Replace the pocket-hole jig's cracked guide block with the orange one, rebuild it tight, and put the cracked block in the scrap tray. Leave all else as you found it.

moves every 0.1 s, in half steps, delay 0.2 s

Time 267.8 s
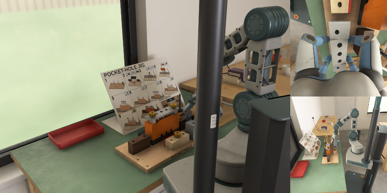C523 R558641516493599509511492599080t500451658i549500657m500549657r451500658e590532460

hold
Rt500505500
Rt500505500i495500500m500495500r506500500
Rt500505500i495500500m500501500r506500500
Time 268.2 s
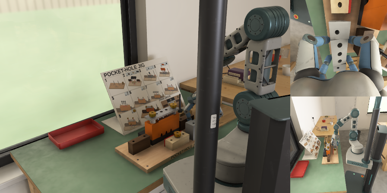C523 R558641516493599509511492599072t500455658i546500657m500546657r455500658e590532460

Rt500505500i495500500m500501500r506500500
Rt500503499i495500499m500494499r505500498
Rt500508497i486500496m500483496r514500495
Rt500514495i477500492m500474492r522500492
Rt500515495i476500492m500475492r523500492
R500492500
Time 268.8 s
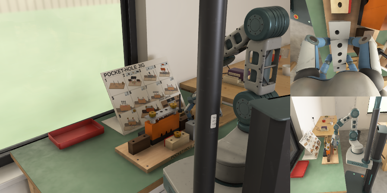C523 R558641516493599509511492599064t500460657i542500657m500543657r461500657e590532460

R500482500
R499456494
R499426484e537502451
R496402472e547504441
